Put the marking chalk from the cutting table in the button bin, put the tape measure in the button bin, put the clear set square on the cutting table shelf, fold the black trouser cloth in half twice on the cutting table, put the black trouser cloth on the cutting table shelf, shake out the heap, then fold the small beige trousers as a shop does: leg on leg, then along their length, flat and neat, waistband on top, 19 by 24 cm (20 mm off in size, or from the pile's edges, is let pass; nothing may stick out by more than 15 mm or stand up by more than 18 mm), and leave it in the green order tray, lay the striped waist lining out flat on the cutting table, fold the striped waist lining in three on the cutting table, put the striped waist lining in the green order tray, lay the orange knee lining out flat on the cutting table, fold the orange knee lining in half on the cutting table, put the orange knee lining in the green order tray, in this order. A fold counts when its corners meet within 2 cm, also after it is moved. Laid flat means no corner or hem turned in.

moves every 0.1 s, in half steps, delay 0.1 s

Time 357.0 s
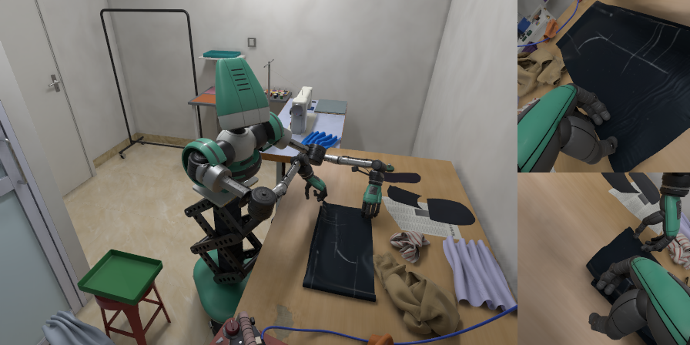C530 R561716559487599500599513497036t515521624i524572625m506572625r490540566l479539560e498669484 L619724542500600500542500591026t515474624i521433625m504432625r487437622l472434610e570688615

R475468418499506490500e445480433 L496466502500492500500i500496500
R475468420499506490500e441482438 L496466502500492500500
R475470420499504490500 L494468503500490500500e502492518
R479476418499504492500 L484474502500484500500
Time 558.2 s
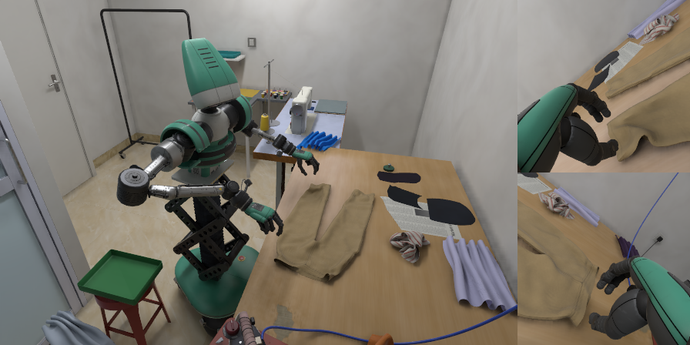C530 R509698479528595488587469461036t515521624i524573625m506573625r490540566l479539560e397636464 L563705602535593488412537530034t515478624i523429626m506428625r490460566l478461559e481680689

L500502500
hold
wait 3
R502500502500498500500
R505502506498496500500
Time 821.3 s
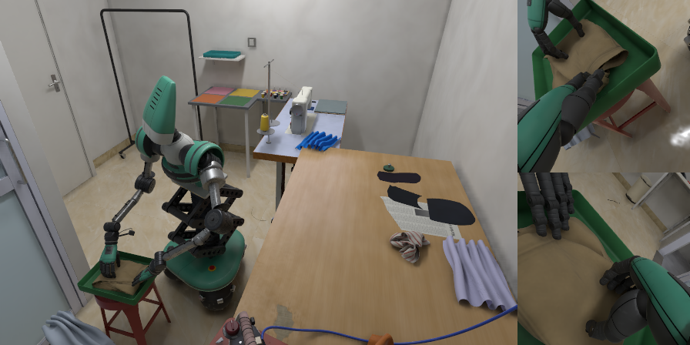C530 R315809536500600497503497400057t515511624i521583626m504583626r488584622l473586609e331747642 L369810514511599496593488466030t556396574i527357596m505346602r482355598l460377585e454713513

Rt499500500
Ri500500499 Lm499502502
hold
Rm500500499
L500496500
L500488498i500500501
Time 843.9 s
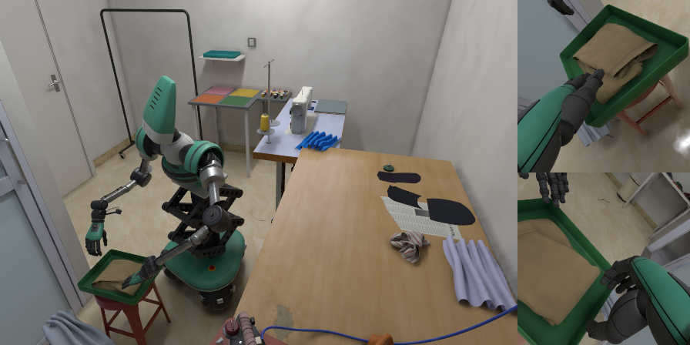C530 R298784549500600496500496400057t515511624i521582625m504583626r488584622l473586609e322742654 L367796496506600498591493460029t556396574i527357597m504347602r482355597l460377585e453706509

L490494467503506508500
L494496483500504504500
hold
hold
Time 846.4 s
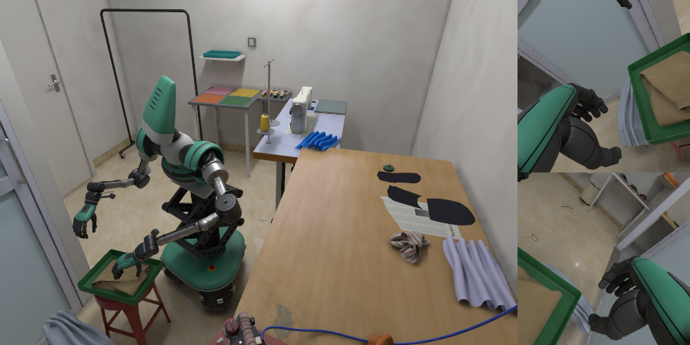C530 R293754544496598482479482404041t515519624i521575625m504576626r488577622l473579609e320742651 L359759486485599500599515495055t515488625i521419626m504418625r488418622l473415609e466692509

R486420483488516503500m500500499 L498412496499470512500t500492499i500506500m500504500
R486418483488514503500 L496410496499470514500t500503500i500498500m500501500
R486418483488514505500 L498412498499468514500t500503500
R486418481486514505500 L498412498499468512500i500497500
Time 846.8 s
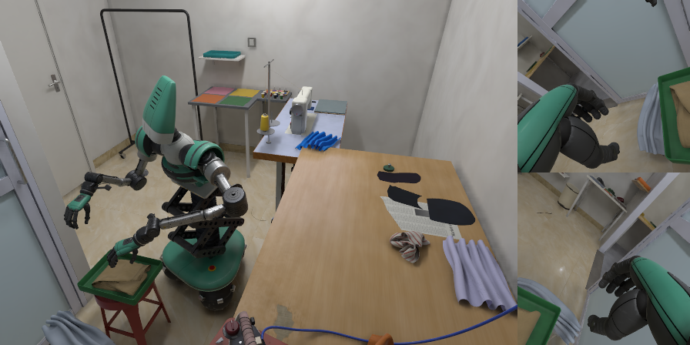C530 R289734539491596473468472409043t515518625i521576625m504576625r488577622l473579609e318741644 L358737485476597494595525520047t515483624i521422625m504421625r488419622l473417609e473686511

R486418481486514505500e491492453 L498410498497470512500
R486416483486514505500 L498408500496470515500
R486414485486514505500 L500408502494470515500
R488412485487514507500 L500404502493470513500
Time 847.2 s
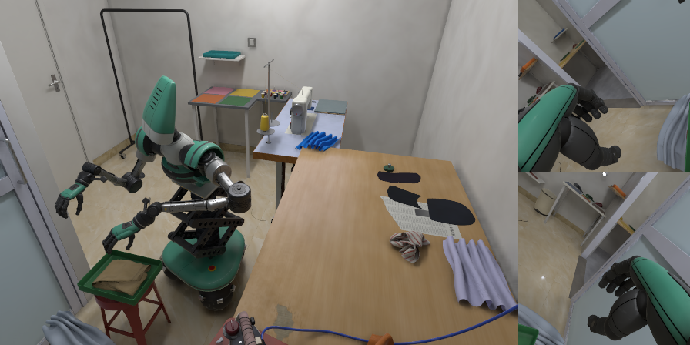C530 R286716535484592466460462416043t515518625i521576625m504576625r488577622l473579609e315739634 L358718485468594485585535539051t515487624i521420625m504420625r488419622l473417609e477683513

R488414483485512508500 L500404504493472513500
R488424485487510507500 L500416504493474513500e498484496
R491442489490510505500 L500436502493480511500
R495462492494506503500 L498458500497488506500
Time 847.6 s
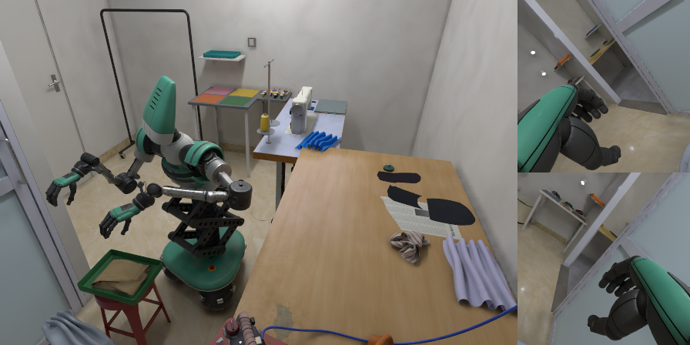C530 R283700532476588459456453423043t515518625i521576625m504576625r488577622l473579609e311734625 L358701485464590474573544552051t515487624i521420625m504420625r488419622l473417609e478680513

R498482496 L500482500
hold
hold
hold
R500492502498500500500 L500492502498500500500
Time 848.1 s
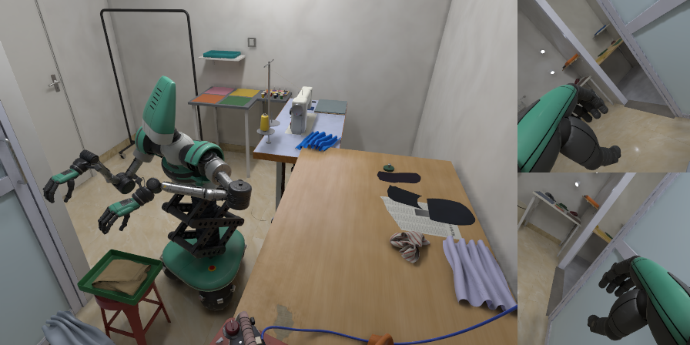C530 R282695531474587458455450426043t515518625i521576625m504576625r488577622l473579609e310732622 L358695485463588471569547555051t515487624i521420625m504420625r488419622l473417609e477679513

R502474504e507478505 L500474502e496504502
R502456504498500502500e511454511 L500456504e492502505
R502450502e514442515 L504452502e491498509
R502470502e514454515 L502468500e489506509
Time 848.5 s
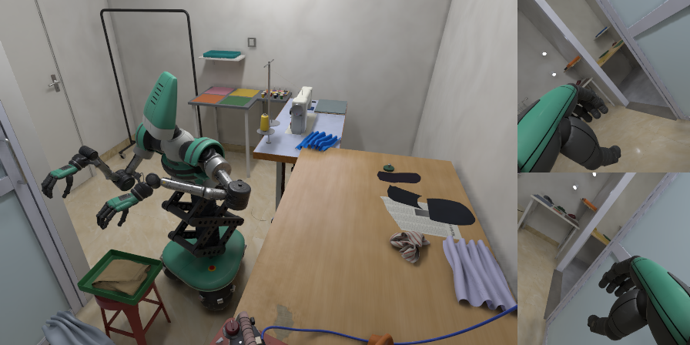C530 R282690531474586456455449427043t515518625i521576625m504576625r488577622l473579609e311727622 L358690485463588470569547555051t515487624i521420625m504420625r488419622l473417609e476679513

R498488498502500498500e511472511 L498488496e485524508
R495504494 L498504496e486534505
hold
R500502500
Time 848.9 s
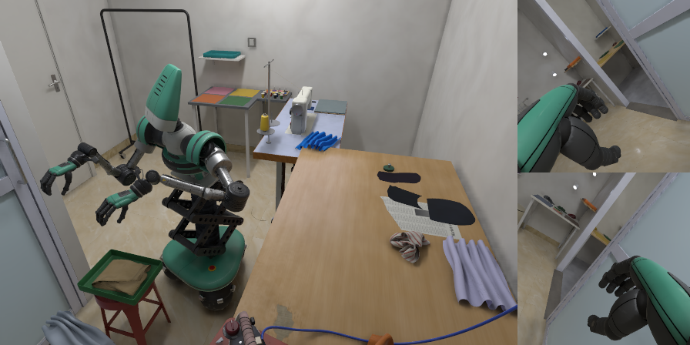C530 R282687531474587457455450426043t515518625i521576625m504576625r488577622l473579609e313720625 L358687485463588471569547555051t515487624i521420625m504420625r488419622l473417609e474683515

L500494500500500500500
hold
B500501502
B500504510
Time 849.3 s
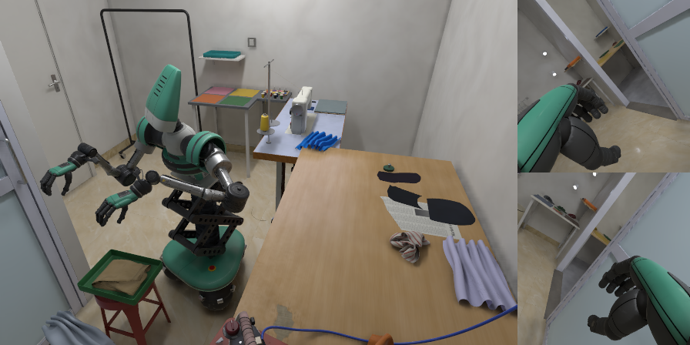C530 R282686531474586457455450426043t515518625i521576625m504576625r488577622l473579609e313721624 L358686485463588471569547555051t515487624i521420625m504420625r488419622l473417609e473683515

L500500500 B500510522
B501515535
B501520546
B501525556
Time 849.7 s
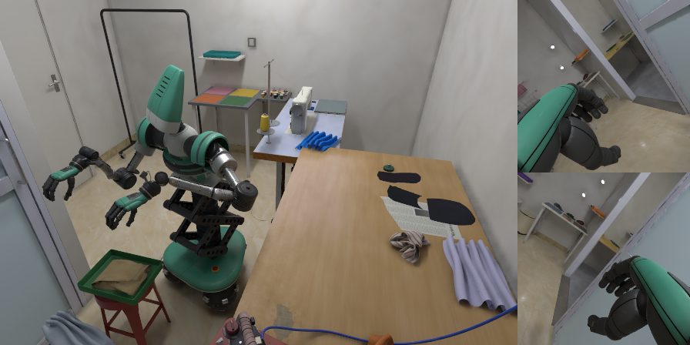C530 R291686521477586455459450424043t515518625i521576625m504576625r488577622l473579609e316721616 L369686480465588468566547559051t515487624i521420625m504420625r488419622l473417609e482684516

B500529564
B500531571
B500532575
B500534578
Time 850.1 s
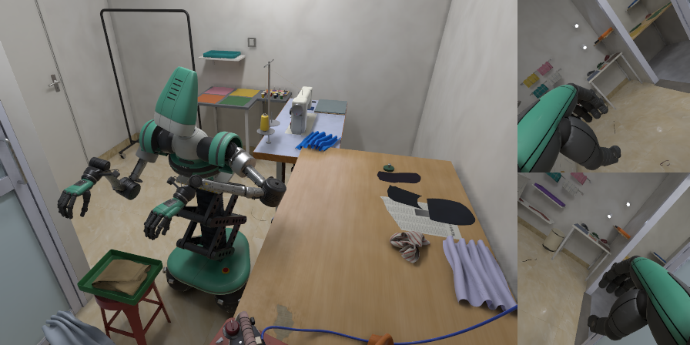C530 R327686490487587452476450417043t515518625i521576625m504576625r488577622l473579609e329721592 L412686466473588462552547572051t515487624i521420625m504420625r488419622l473417609e511684524

B500534579
B500534577
B500532573
B500529567
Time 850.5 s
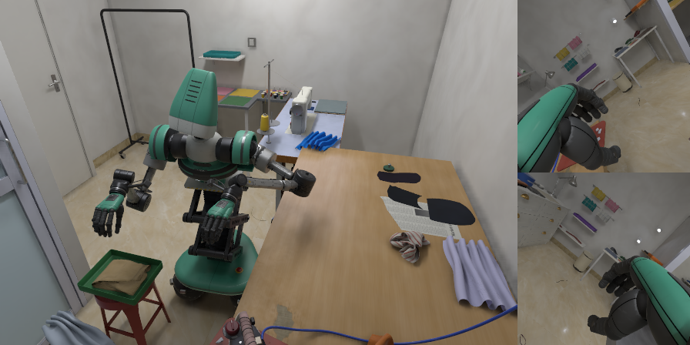C530 R373686466498587450496450413043t515518625i521576625m504576625r488577622l473579609e351721565 L461686462482588457534547582051t515487624i521420625m504420625r488419622l473417609e544683541

B501526560
B501522551
B501517540
B500512528
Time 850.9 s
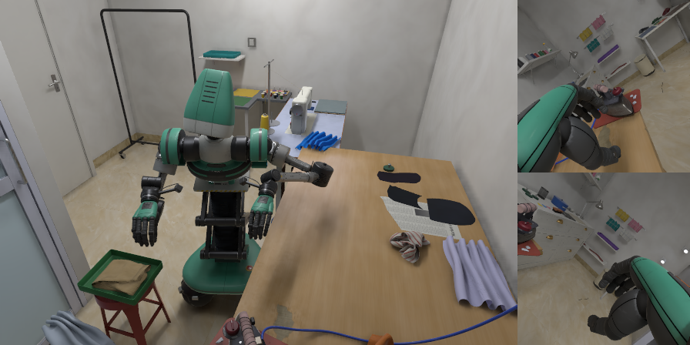C530 R409686455506587450511450414043t515518625i521576625m504576625r488577622l473579609e373721549 L497686466489588454520547586051t515487624i521420625m504420625r488419622l473417609e566683560

B500507516
B501502508
B502499510
B505498520
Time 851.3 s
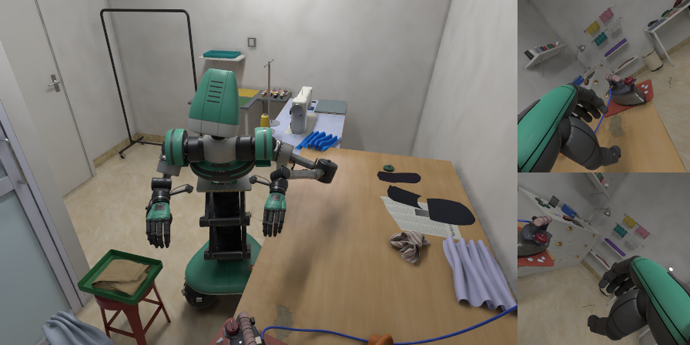C530 R419686454508586451515450415043t515518625i521576625m504576625r488577622l473579609e380721544 L506686468491588454516547587051t515487624i521420625m504420625r488419622l473417609e573683567

B507498533
B510497544
B512496553
B514495562
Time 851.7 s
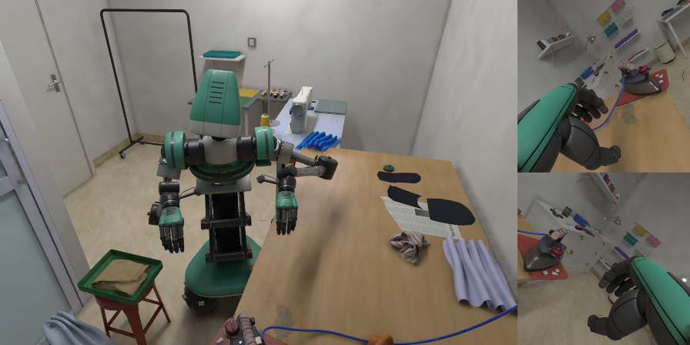C530 R435686447514586452524450417043t515518625i521576625m504576625r488577622l473579609e385721535 L520686472497588453506547588051t515487624i521420625m504420625r488419622l473417609e575684575

B515495569
B517495574
B518495578
B518495580
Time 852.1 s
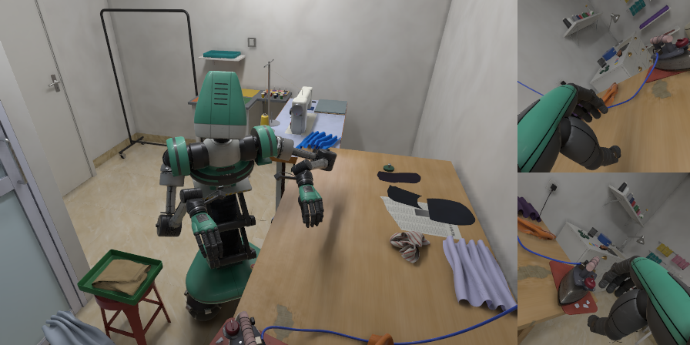C530 R467686441524586456540450423043t515518625i521576625m504576625r488577622l473579609e400721517 L545686482506588454488547588051t515487624i521420625m504420625r488419622l473417609e578684594

B518495579
B517495577
B516495573
B515495568
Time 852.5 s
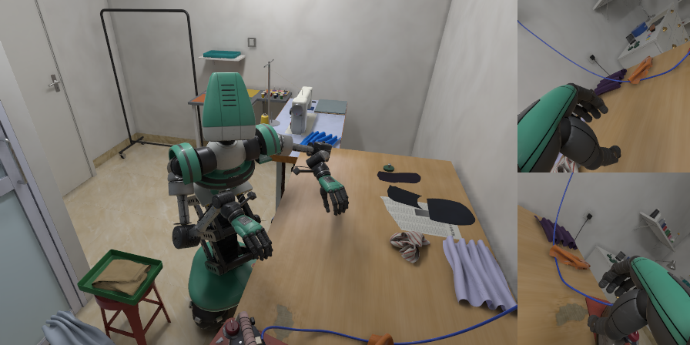C530 R505686441533587463557450435043t515518625i521576625m504576625r488577622l473579609e422721500 L571686500517588456468547582051t515487624i521420625m504420625r488419622l473417609e577683616

B514496560
B511496551
B509497541
B507498531
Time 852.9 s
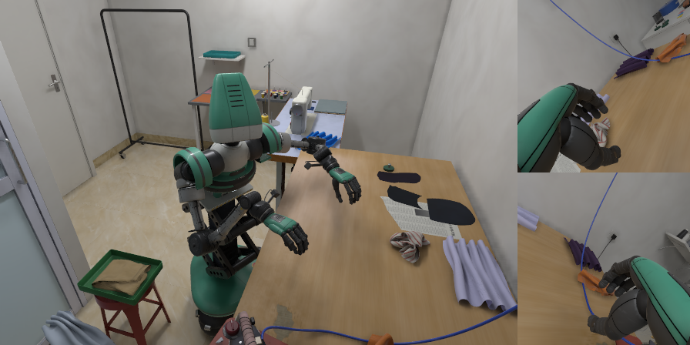C530 R531687447539587469567450445043t515518625i521576625m504576625r488577622l473579609e441721491 L587687516524588460455547576051t515487624i521420625m504420625r488419622l473417609e573683633

B504499519
hold
B500500502
B501500502
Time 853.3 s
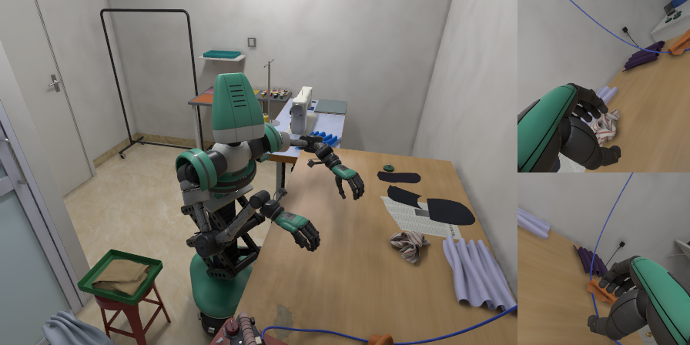C530 R538686450540587471570450449043t515518625i521576625m504576625r488577622l473579609e448721489 L591686521526588461451547574051t515487624i521420625m504420625r488419622l473417609e570684639

B501499504
B501499505
B502499507
B502500508
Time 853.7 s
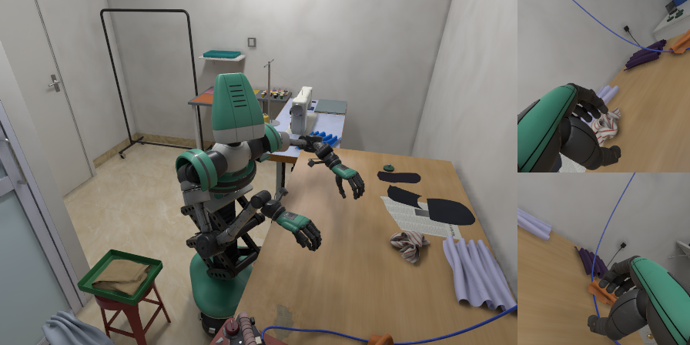C530 R540686451541587471570450450043t515518625i521576625m504576625r488577622l473579609e449721488 L591686522526588461450547573051t515487624i521420625m504420625r488419622l473417609e570684640

B502499510
B502499511
B503499512
B503499513
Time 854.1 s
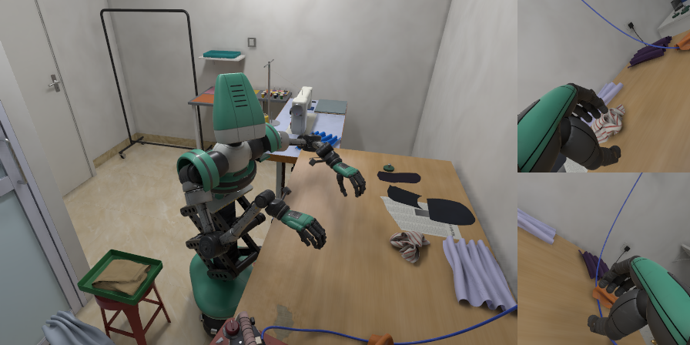C530 R545686453542586472572450452043t515518625i521576625m504576625r488577622l473579609e452721487 L594686526528588462448547571051t515487624i521420625m504420625r488419622l473417609e569684642

B503499515
B503499516
B504499516
B504498516
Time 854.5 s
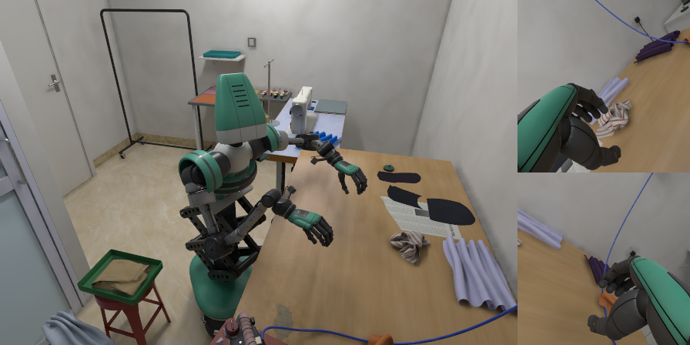C530 R550686455543587474574450455043t515518625i521576625m504576625r488577622l473579609e457721486 L597686530529588463445547569051t515487624i521420625m504420625r488419622l473417609e567684646

B504498517
B504499518
B504499518
B504499518
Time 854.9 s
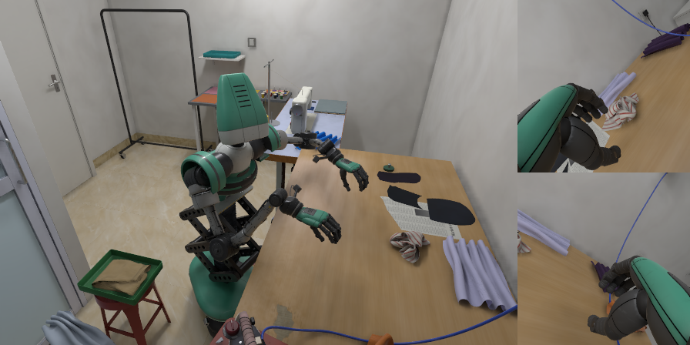C530 R558686459544586477576450459043t515518625i521576625m504576625r488577622l473579609e462721485 L600686537531588465441547566051t515487624i521420625m504420625r488419622l473417609e565684650

B504498518
B504498518
B504499517
B503499517
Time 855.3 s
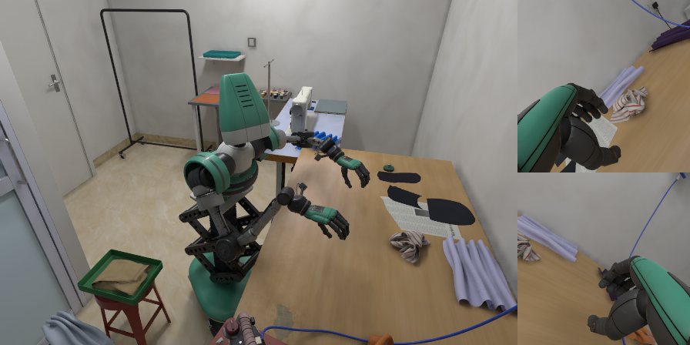C530 R566686463545587479578450463043t515518625i521576625m504576625r488577622l473579609e469721484 L604686543533588467438547563051t515487624i521420625m504420625r488419622l473417609e562684654

B503499517
B503499516
B504499515
B503498514
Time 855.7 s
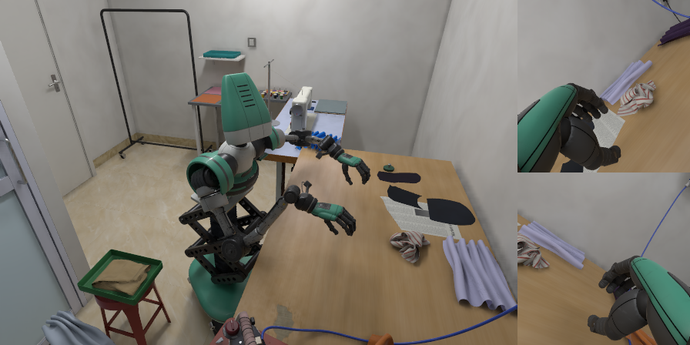C530 R572686467546586481580450466043t515518625i521576625m504576625r488577622l473579609e474721484 L606686549534588468435547560051t515487624i521420625m504420625r488419622l473417609e559683658

B503499513
B503499512
B503499510
B502499509
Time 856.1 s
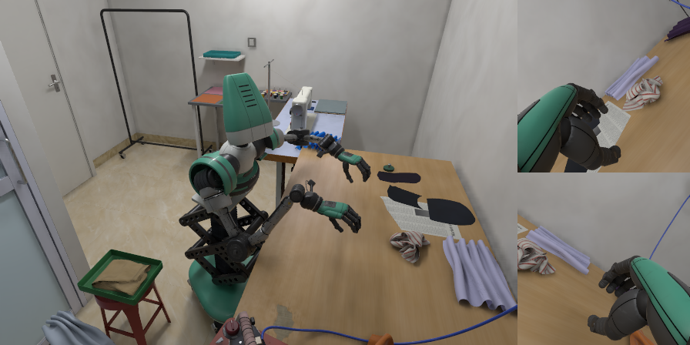C530 R577686471547586483581450470043t515518625i521576625m504576625r488577622l473579609e479721483 L608686554536588470433547557051t515487624i521420625m504420625r488419622l473417609e557684661

B501500508
B501500507
B501499505
B501499503
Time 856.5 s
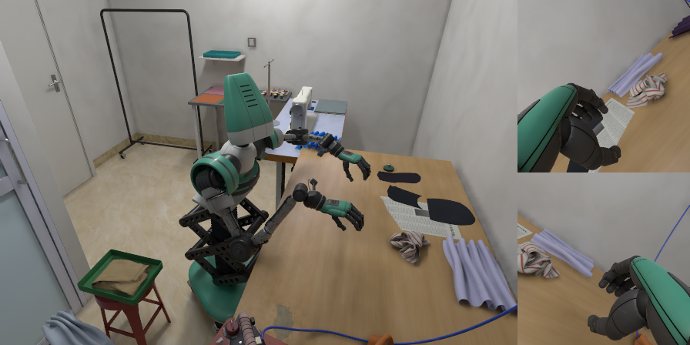C530 R580686473548586484582450472043t515518625i521576625m504576625r488577622l473579609e482721483 L609686557536588470431547556051t515487624i521420625m504420625r488419622l473417609e555684663

hold
hold
hold
hold
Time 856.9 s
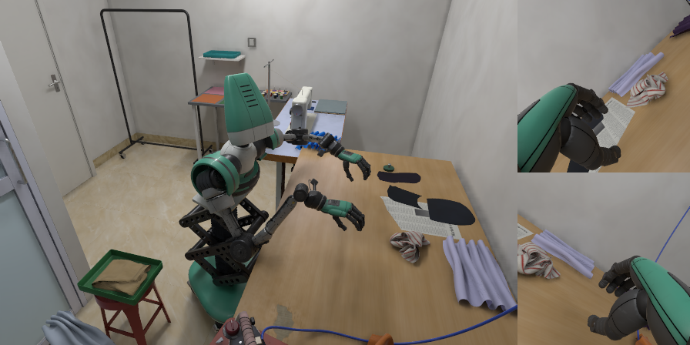C530 R581686473548587484582450472043t515518625i521576625m504576625r488577622l473579609e482721483 L609686557536588471431547556051t515487624i521420625m504420625r488419622l473417609e555684663

hold
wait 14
Re486484465
R500498502e471466433
Re466454421
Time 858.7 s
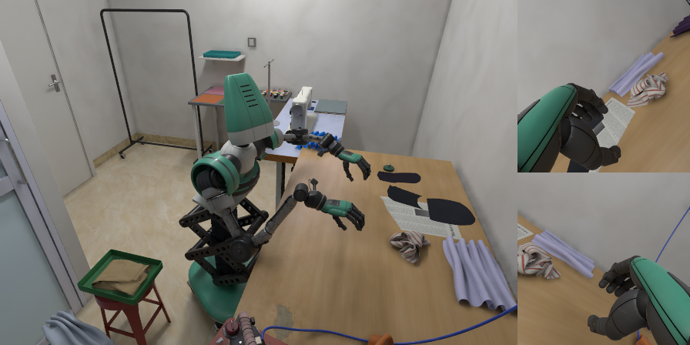C530 R581686474547587484582450472043t515518625i521576625m504576625r488577622l473579609e481720481 L609686557536588471431547556051t515487624i521420625m504420625r488419622l473417609e555684663

R500498502e466448425
Re467442431
R500498502500498500500e469438437
Re470436445
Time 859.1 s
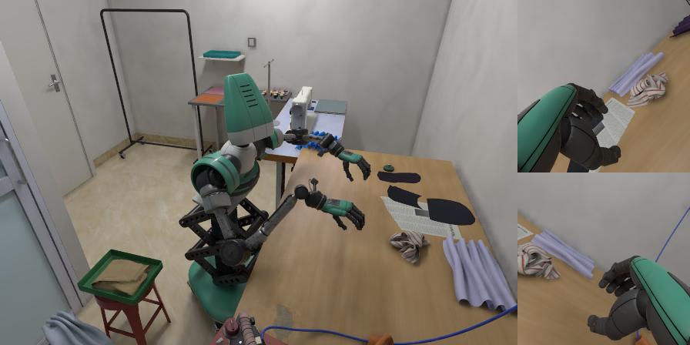C530 R581686474547587483582450472043t515518625i521576625m504576625r488577622l473579609e474709465 L609686557536588471431547556051t515487624i521420625m504420625r488419622l473417609e555683663

Re473434451
R500498502e475432456
Re480440466
hold
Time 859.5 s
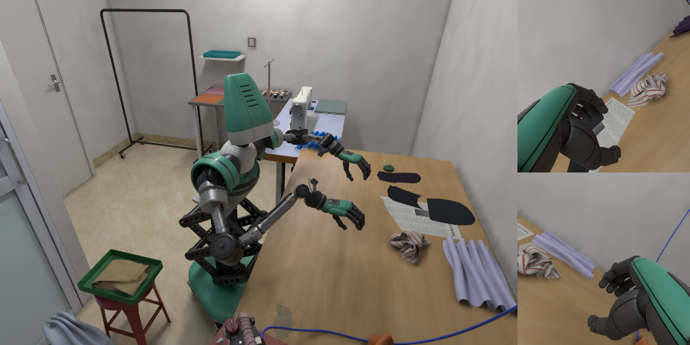C530 R581687473547587483582450472043t515518625i521576625m504576625r488577622l473579609e468695454 L609686557536588471431547556051t515487624i521420625m504420625r488419622l473417609e555683663

R498498500
hold
hold
hold
B500500503
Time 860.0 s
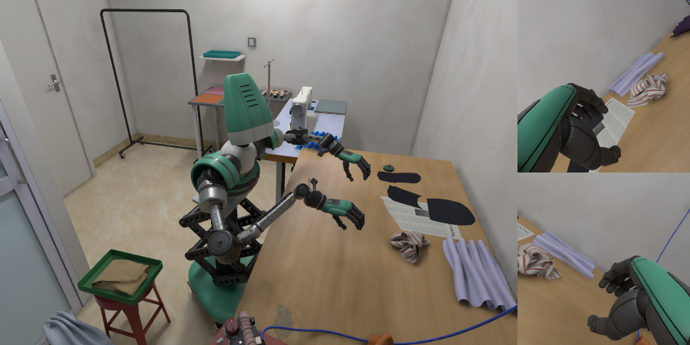C530 R580686473547587484582450472043t515518625i521576625m504576625r488577622l473579609e467691452 L609686557536588471431547556051t515487624i521420625m504420625r488419622l473417609e555684663

B502499516
B505497533
B507496547
B507496549
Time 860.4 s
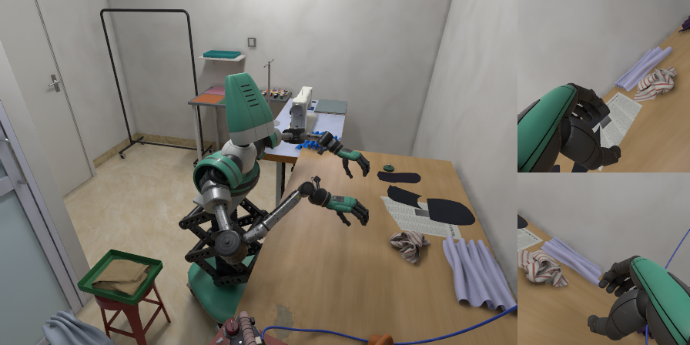C530 R588686480549586487583450477043t515518625i521576625m504576625r488577622l473579609e473691452 L611686566538588473428547551051t515487624i521420625m504420625r488419622l473417609e551684667

B505497541
B503498523
hold
R498498498
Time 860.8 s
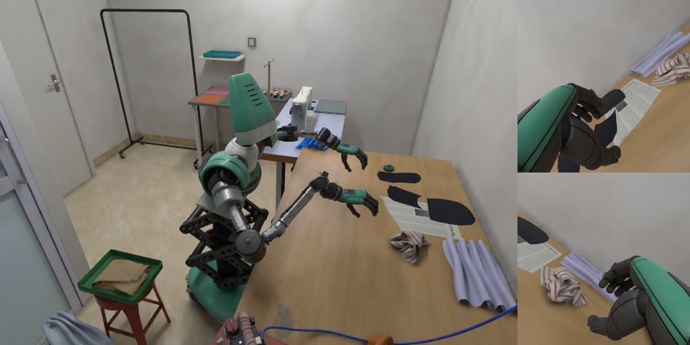C530 R598686492549587492585450486043t515518625i521576625m504576625r488577622l473579609e490691452 L613686579541588477423547544051t515487624i521420625m504420625r488419622l473417609e542683675

hold
hold
R502500500t500501500r500499500l500501500
R513506493500502502500t500504499i500499500r500498500l500499500
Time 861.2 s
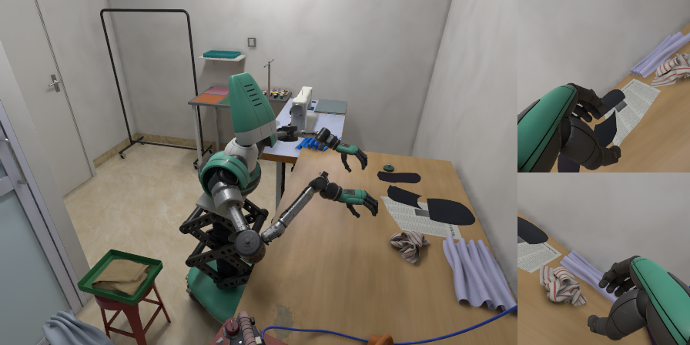C530 R598686492549587492585450486043t515518625i521576625m504576625r488577622l473579609e489691452 L613686579541588477423547544051t515487624i521420625m504420625r488419622l473417609e542684675

R530514483500504504500t500508499i500497500m500499500
R549524471502506504500t499500500i500499500
R564532461503508506500t500497500
R570536458501510508500
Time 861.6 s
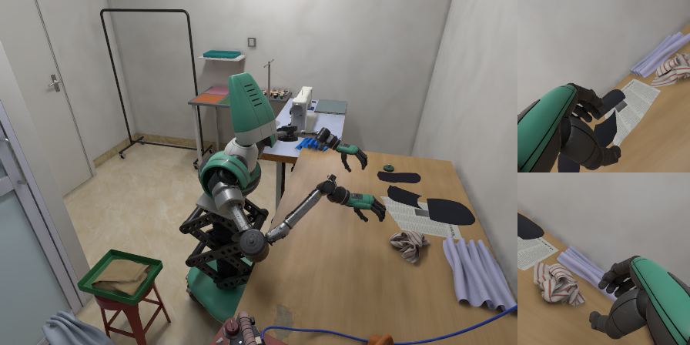C530 R605690487547588491586452482038t515522624i521574625m504575625r488575622l472578609e493692454 L612686579541588477423547544051t515487624i521420625m504420625r488419622l473417609e542683675

R570534458501510508500t500498500
R570534458503510506500
R570536458503510506500
R570534458501510506500e546488531
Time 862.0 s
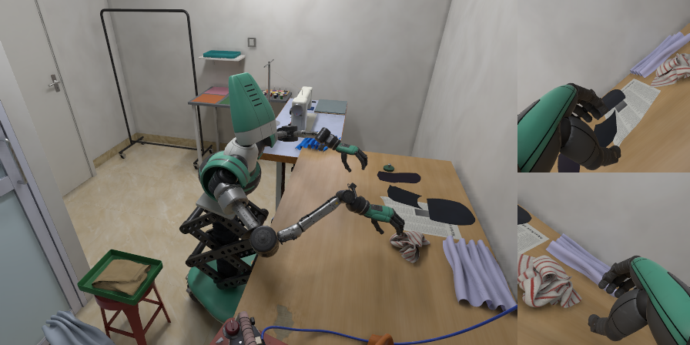C530 R620698478540591489587458475042t515518624i521575625m504575625r488575622l472578609e502692460 L613686579541588477423547544051t515487624i521420625m504420625r488419622l473417609e542683675

R568534459501510506500
R555526466500508504500
R540520478500506502500
R521508488
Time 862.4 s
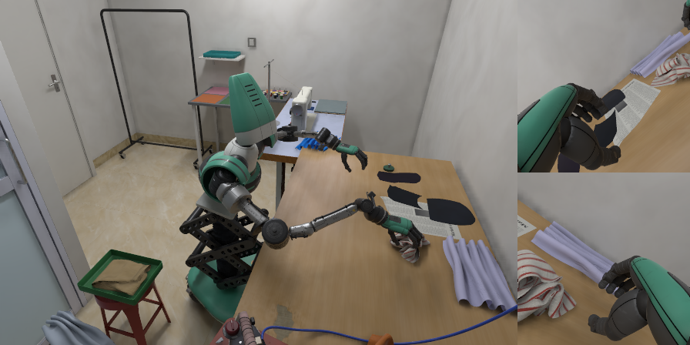C530 R632704470536593488588462470042t515519624i521575625m504575625r488575622l472578609e511690467 L613686579541588477423547544051t515487624i521420625m504420625r488419622l473417609e542684675

hold
R500498498500500500500
hold
hold
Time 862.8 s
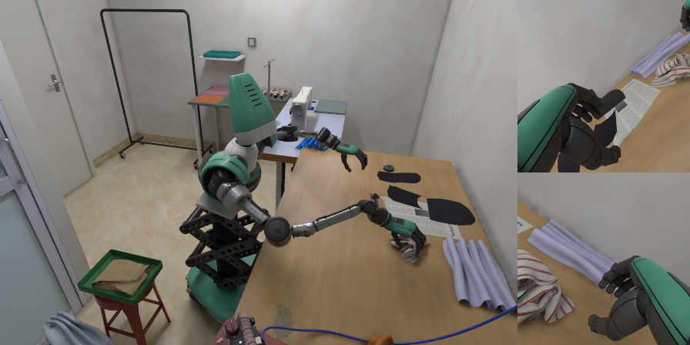C530 R634706468535593487587463469042t515519624i521575625m504575625r488575622l472578609e514689469 L612686579541588477423547544051t515487624i521420625m504420625r488419622l473417609e542684675

hold
hold
hold
R498498500
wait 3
R500496500 L498498500
Re502504496 L498496500e504506500
R500494500e505512491 Le510514497
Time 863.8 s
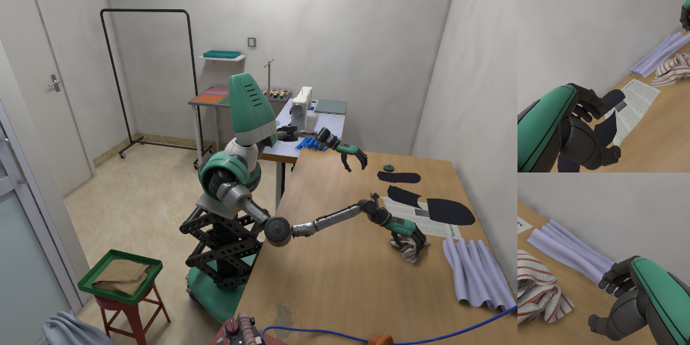C530 R634705468535593487587463469042t515519624i521575625m504575625r488575622l472578609e514689469 L612686579541588477423547544051t515487624i521420625m504420625r488419622l473417609e542684675

R500498500e507524489 L500498500e516524496
R500496500e511528487 Le519530494
Re513532487 Le521534492
Re515534486 L500496500e525538491
